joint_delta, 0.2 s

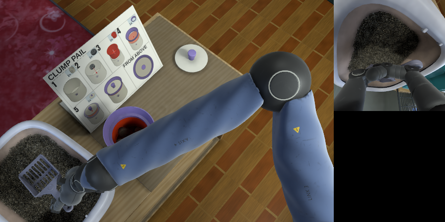R joints 125 20 -122 111 -37 3 54, 781 121 156, 33 40 -85, -67 74 9, 0, tips 0 -2 164, 15 -26 118, -15 32 178. Torso joints 532. Base. Camera 444 -28 1173, 30 -26 -92, -65 -76 0

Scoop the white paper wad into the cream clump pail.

R492458506523507377518500t500505498i500500500m500484495 T497 B500499500
